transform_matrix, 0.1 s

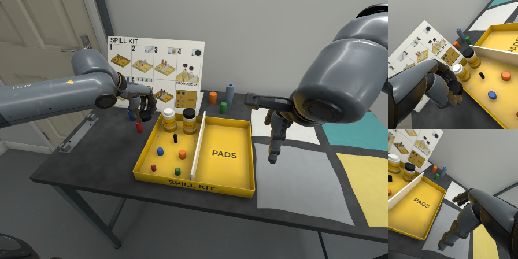R 464 -60 214, 0 0 -100, 100 0 0, 96, tips 17 -13 122, 29 106 123, 6 107 125, -18 107 121. L 539 324 135, 0 -1 -100, -98 22 0, 39, tips 16 -19 123, 26 -73 124, 6 -75 125, -15 -69 121. Base. Head 17 43. Camera 129 25 519, 69 22 -69, 30 -95 0
right matrix: 0.000 1.000 0.001 0.464 1.000 0.000 -0.001 -0.060 -0.001 0.001 -1.000 0.214; gripper: 0.096; thumb: 0.017 -0.013 0.122; index: 0.029 0.106 0.123; middle: 0.006 0.107 0.125; ring: -0.018 0.107 0.121
left matrix: -0.216 -0.976 0.001 0.539 -0.976 0.216 -0.007 0.324 0.007 -0.002 -1.000 0.135; gripper: 0.039; thumb: 0.016 -0.019 0.123; index: 0.026 -0.073 0.124; middle: 0.006 -0.075 0.125; ring: -0.015 -0.069 0.121
base: 0.000 0.000 0.000
head: 0.301 0.757

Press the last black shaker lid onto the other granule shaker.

right matrix: 0.000 1.000 0.000 0.465 1.000 0.000 -0.001 -0.060 -0.001 0.000 -1.000 0.214
left matrix: -0.156 -0.988 0.009 0.568 -0.988 0.156 -0.004 0.309 0.003 -0.010 -1.000 0.137; gripper: 0.024; thumb: 0.018 -0.036 0.120; index: 0.025 -0.065 0.123; middle: 0.006 -0.069 0.123
